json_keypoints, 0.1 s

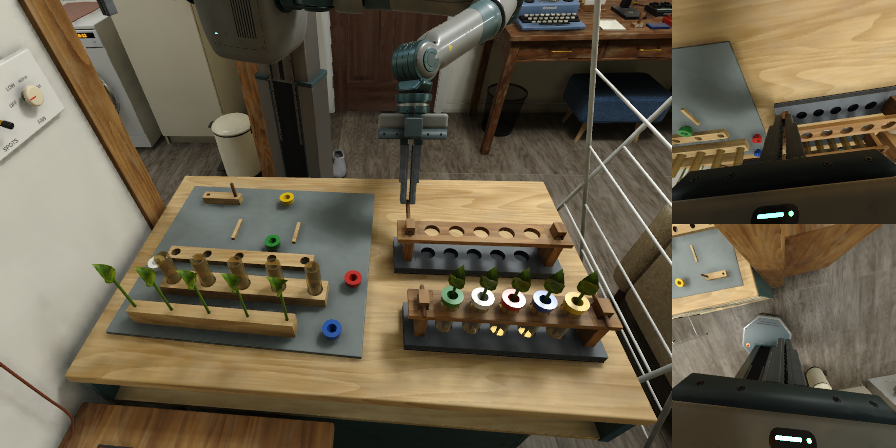R 373 -141 1259, 0 0 -100, 0 -100 0, 2. L 425 608 976, 47 17 -87, -34 94 0, 6. Base. Camera 998 744 1485, -62 -33 -71, -43 90 -5
{"right": {"points": [373.5, -141.1, 1379.4, 373.2, -130.4, 1259.3, 373.2, -152.4, 1259.4]}, "left": {"points": [369.1, 587.9, 1080.2, 421.0, 620.7, 976.2, 430.0, 595.9, 976.2]}, "base": [0.0, 0.0, 0.000]}

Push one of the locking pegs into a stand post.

{"right": {"points": [373.2, -141.0, 1379.5, 373.0, -128.3, 1259.5, 373.0, -154.3, 1259.5]}, "left": {"points": [371.9, 590.1, 1078.8, 424.9, 619.8, 974.8, 431.7, 601.0, 974.9]}, "base": [0.0, -0.1, 0.000]}
